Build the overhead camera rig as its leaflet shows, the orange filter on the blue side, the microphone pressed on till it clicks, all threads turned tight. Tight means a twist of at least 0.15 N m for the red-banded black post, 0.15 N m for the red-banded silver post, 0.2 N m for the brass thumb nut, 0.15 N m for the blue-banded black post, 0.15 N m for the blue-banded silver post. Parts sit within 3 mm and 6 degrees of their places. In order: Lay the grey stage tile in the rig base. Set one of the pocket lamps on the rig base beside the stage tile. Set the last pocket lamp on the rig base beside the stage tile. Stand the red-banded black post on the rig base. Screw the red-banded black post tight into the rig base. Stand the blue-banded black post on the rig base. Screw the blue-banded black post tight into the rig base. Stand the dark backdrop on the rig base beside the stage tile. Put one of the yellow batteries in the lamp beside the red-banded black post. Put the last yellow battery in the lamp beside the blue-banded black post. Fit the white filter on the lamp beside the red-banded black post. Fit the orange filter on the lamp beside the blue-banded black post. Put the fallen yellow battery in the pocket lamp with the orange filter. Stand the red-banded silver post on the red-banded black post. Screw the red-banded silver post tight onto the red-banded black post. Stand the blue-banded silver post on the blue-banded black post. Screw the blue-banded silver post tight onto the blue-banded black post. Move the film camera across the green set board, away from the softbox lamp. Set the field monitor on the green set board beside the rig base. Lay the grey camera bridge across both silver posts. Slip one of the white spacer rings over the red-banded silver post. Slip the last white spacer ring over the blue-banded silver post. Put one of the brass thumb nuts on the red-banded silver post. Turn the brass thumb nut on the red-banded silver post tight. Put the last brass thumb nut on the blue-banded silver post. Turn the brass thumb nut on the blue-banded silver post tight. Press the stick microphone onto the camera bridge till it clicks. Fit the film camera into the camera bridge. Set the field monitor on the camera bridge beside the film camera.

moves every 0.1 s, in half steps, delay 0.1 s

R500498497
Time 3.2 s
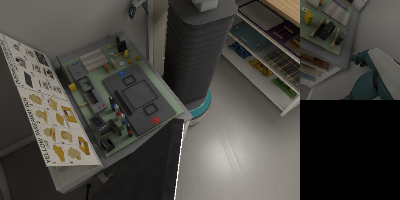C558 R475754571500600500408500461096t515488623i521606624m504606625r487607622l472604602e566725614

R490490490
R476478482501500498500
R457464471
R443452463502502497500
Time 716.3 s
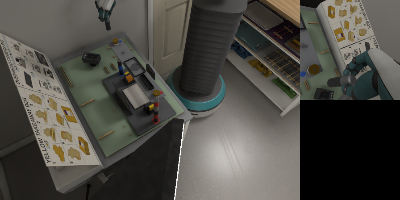C558 R443685474476597510459500409017t514529624i524560626m506562625r490543556l478542551e483691547

B475480563
B478483554
B482487544
B487491532
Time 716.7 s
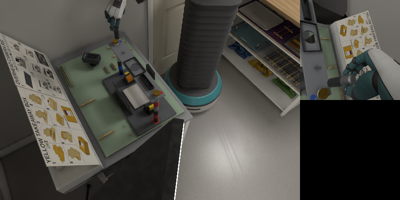C558 R455685459474597506476499403017t514529624i524560626m506562625r490543556l478542551e481691538

B492494520
hold
hold
hold
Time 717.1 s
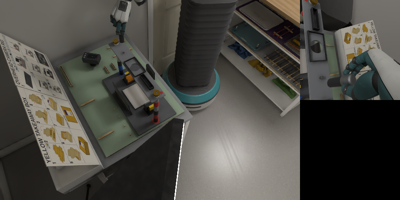C558 R460685454474597504483499401017t514529624i524560626m506562625r490543556l478542551e481691534

hold
hold
hold
hold
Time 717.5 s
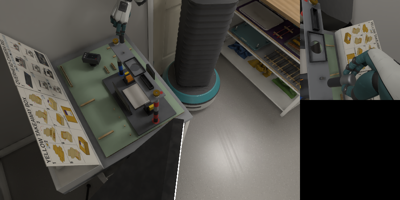C558 R460685454474597504483500402017t514529624i524560626m506562625r490543556l478542551e481691534

hold
hold
R504504488500494500500
R502516477500490500500
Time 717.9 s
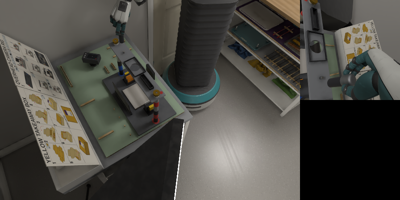C558 R460685454474597504483500402017t514529624i524560626m506562625r490543556l478542551e481691534

R503530480500492500500
R502536491
R503526500
R503508502
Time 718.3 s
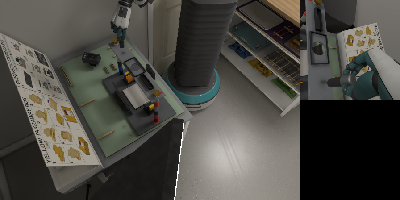C558 R460691450474597503487500401017t514529624i524560626m506562625r490543556l478542551e483693534

hold
hold
hold
R502502501498498499500
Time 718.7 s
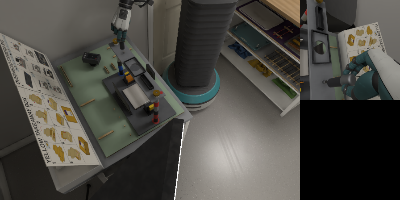C558 R460692450474597503487500401017t514529624i524560626m506562625r490543556l478542551e483694535

R502508501496498495500
R502512504498500493500
R503510502498500493500
hold
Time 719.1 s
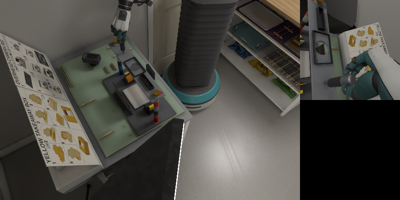C558 R460695450477597502488499401017t514529624i524560626m506562625r490543556l478542551e480693538

R502498501498500499500
hold
hold
Rt505526491i497484494
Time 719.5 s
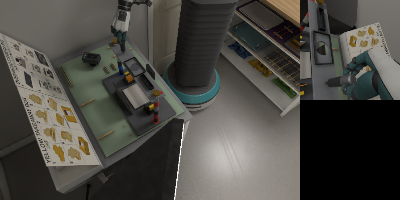C558 R460695450478598501488498401017t514529624i524560626m506562625r490543556l478542551e479693539

R503498502
R503500502
R504502501
R503502500
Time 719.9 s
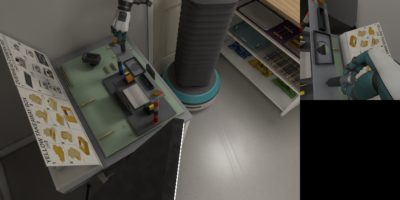C558 R460696450478598501488498401017t515529625i525560626m506562625r490543556l478542551e479693540

R502504501
R502506501
R503506502
R503506502
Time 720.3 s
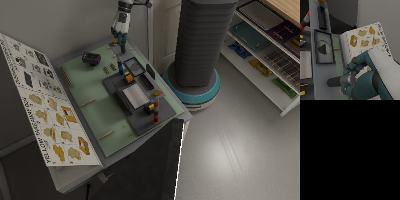C558 R460698450478598501488498401017t515529625i525560626m506562625r490543556l478542551e479694540

R503506502
R502506501
R503506500
R503506500
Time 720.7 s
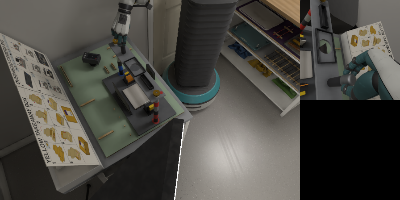C558 R460699450478598501488498401017t515529625i525560626m506562625r490543556l478542551e479694541

R503504502
R503500502t503526490m500489495
R502496501
hold
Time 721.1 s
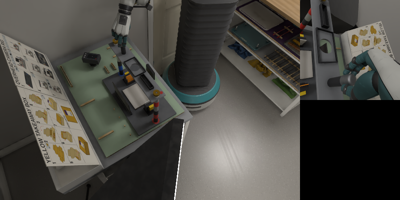C558 R460700450478598501488498401017t515529624i525560626m506562625r490543556l478542551e479695542

hold
hold
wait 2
R504498501t505537484i495479491m499484492
R504504501t507547474i494473487m499478488
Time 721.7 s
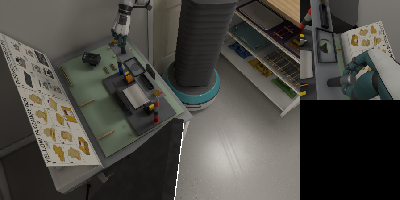C558 R460700450478598501488498401017t515529624i525560626m506562625r490543556l478542551e479695542

R503510502t507548473
R502518501i496472486
R502526501m501477487
R500534500
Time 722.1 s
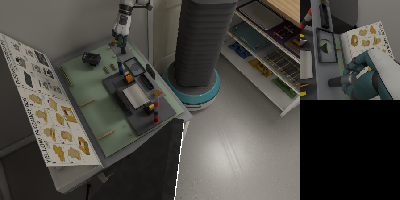C558 R461701450478598500488497401015t513530624i525560625m504562625r490543556l478542551e479695542

R500538500i495475488m501478488
R498540499
R497540498
R497540498
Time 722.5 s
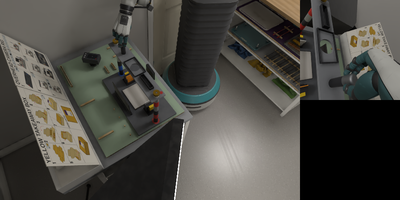C558 R461701450477597498488495401015t511531624i523560625m505563625r490543556l478542551e479695543

R498540499
hold
hold
R498538499
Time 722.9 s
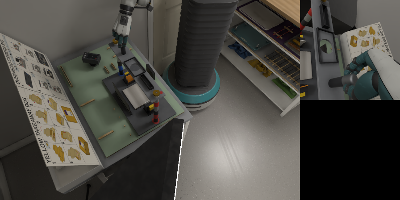C558 R461701450477597498488495401015t511531623i523560625m505563625r490543556l478542551e479695543

R498530499
R498522499
R498516499
R498510499
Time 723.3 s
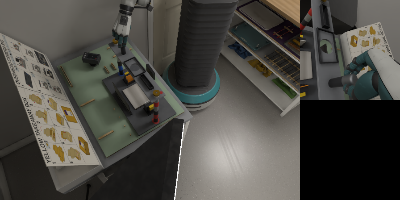C558 R461701450478597499488496401016t511531623i523560625m505563625r490543556l478542551e479695543

R498504499
R500498500
R500492500
R500488500
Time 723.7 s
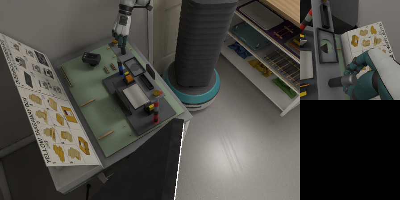C558 R461701450479598500488498401016t511530624i523560625m505563625r490543556l478542551e479695542

R500484500
hold
hold
R502488501
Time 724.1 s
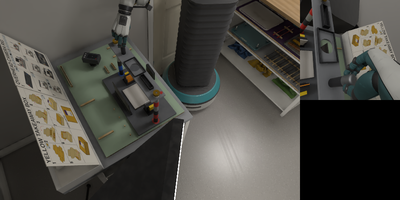C558 R461701450479598501488499401016t512530624i523560625m505563625r490543556l478542551e479695542

hold
hold
R503496502500500500500
hold
hold
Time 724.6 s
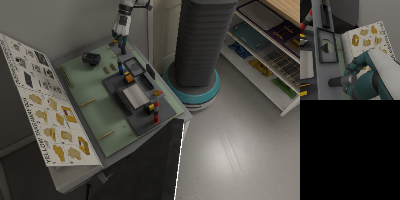C558 R461701450479598501488498401016t512530624i523560625m505563625r490543556l478542551e479695542

hold
Rt509546475i497475489
Rt504524492i499488496m500489496
Rt500499500i501500500m500499500
Rt500498500i500502500m500502500
Rt500496500i499504500m500504500
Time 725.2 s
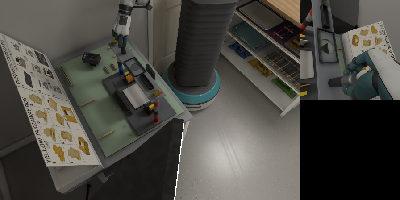C558 R461701450479598501488498401019t512528624i524561626m505564625r490543556l478542551e479695542

Rt501491499i500511499m500511499r500498502l500499502
Rt502492500i500512499m501511500r500499504l501498503
Rt502496500i500507500m501504500r500497504l501498506
Rt502500500i500501500m501498500r500499505
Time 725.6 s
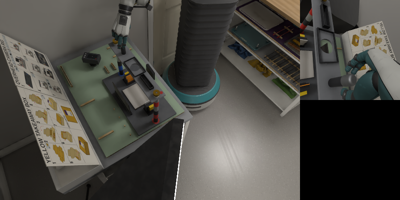C558 R461701450479598501488499401039t513520624i523573625m505575625r490542559l478540554e479695542

Rt501502500l500500503
Rr500500504l500500502
Rr500500502l500500502
Rt501500500r500500502
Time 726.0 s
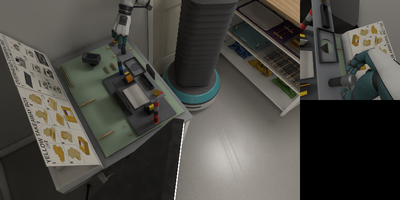C558 R461701450479598501488499401035t514522624i523572625m506572625r490540564l478539558e479695542

Rr500500502
R502490501
R502472501499500502500
R500448500t500492500i500508500m500509500
R500426500t500481500i500519500m500520500
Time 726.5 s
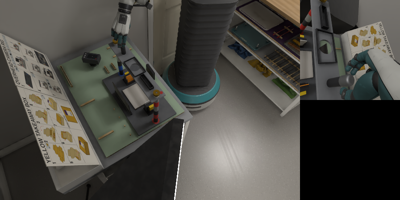C558 R460698450479598501488498401036t515521624i523573625m506572625r490540566l478539559e479694541

R503416500
R504412501t500489500m500510500
R503414502
R502426501
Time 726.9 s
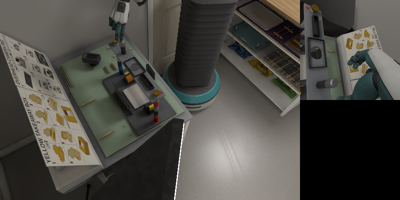C558 R460682450479598500488498401073t515503624i523591625m506591625r490540566l478539559e482690532

R503444502
R503468502
hold
hold
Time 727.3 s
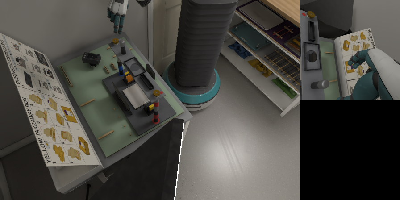C558 R461673450479598501488498401074t515502624i523591625m506591625r490540566l478539559e485685524

hold
hold
B501500499
B506500493
B516501481
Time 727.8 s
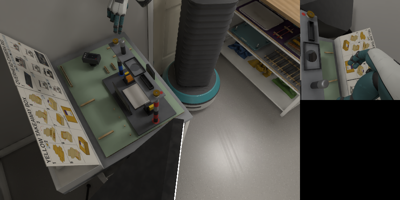C558 R460673450479598501488498401074t515502624i523591625m506591625r490540566l478539559e485685524

B526501469
B535502459
B540502453
B543502450
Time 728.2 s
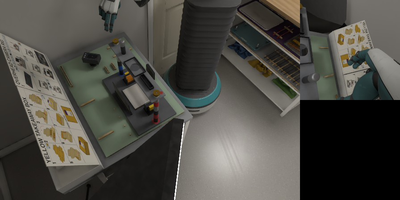C558 R450673452479598502479498402074t515502624i523591625m506591625r490540566l478539559e482685523

B541501452
B537501456
B529501465
B520501476
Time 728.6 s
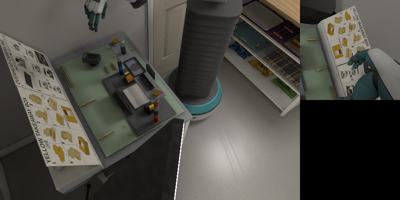C558 R435673454479598506466498406074t515502624i523591625m506591625r490540566l478539559e476685522

B509500489
hold
hold
hold
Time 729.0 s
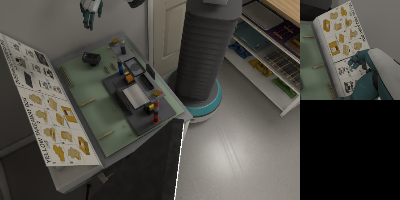C558 R431673456479598506463498407074t515502624i523591625m506591625r490540566l478539559e474685522

hold
hold
hold
hold
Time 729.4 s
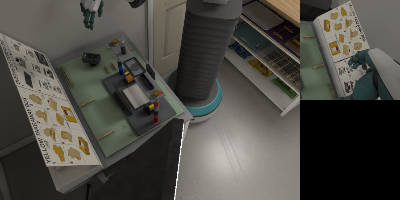C558 R432673456479598506463498407074t515502624i523591625m506591625r490540566l478539559e475685521

hold
hold
R499518504
R491542506500498500500
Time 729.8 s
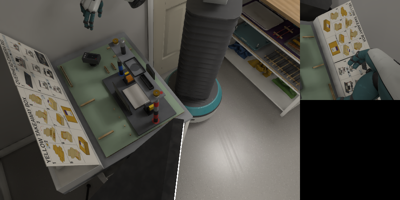C558 R432673456479598506463498407074t515502624i523591625m506591625r490540566l478539559e475685521

R483570510502496501500
R478584513502494501500
R475596517502494501500
R472598521500494500500
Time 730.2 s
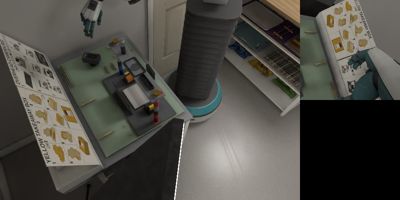C558 R427688458479597507466499406074t515502624i523591625m506591625r490540566l478539559e472688533

R472596524499494502500
R471596529499494502500
R472594531500494503500
R469594535502494501500
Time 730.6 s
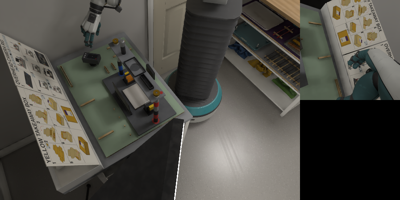C558 R421708463478597506470499405074t515502624i523591625m506591625r490540566l478539559e468687552

R468592536502494501500
R466590539499494502500
R466590542499492502500
R467588548500492503500
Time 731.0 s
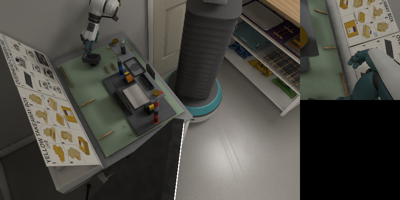C558 R414728470477597505474499403074t515502624i523591625m506591625r490540566l478539559e467683562

R467586551502494501500
R465582554502494501500
R467578555502494501500
R468572556500494503500
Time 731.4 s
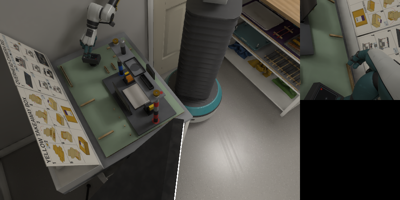C558 R406745480476597505479500402074t515502624i523591625m506591625r490540566l478539559e468684566

R474558548
R481544539499496502500
R492522521
R498506509
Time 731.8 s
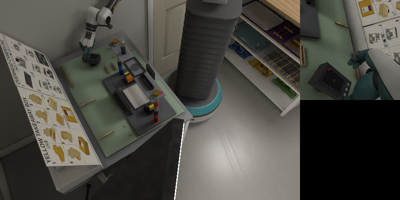C558 R401757489475597504482499402074t515502624i523591625m506591625r490540566l478539559e470688567

hold
hold
R504520498502500501500
R504544498
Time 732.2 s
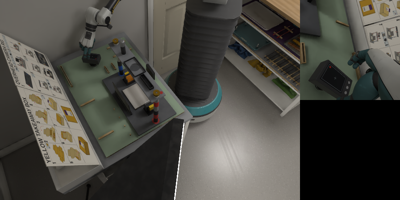C558 R400758490474597504482499402074t515502624i523591625m506591625r490540566l478539559e470689567

R507558498503500500500
R504548498
R504530498
R504510501
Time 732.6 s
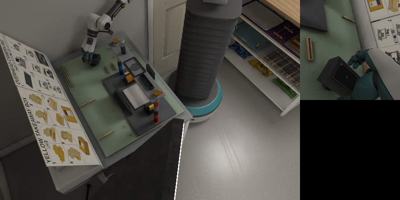C558 R401769489475597505482501402074t515502624i523591625m506591625r490540566l478539559e474698562

hold
Rt500506500i500494500m500495500
hold
Rt500506500i500494500m500495500
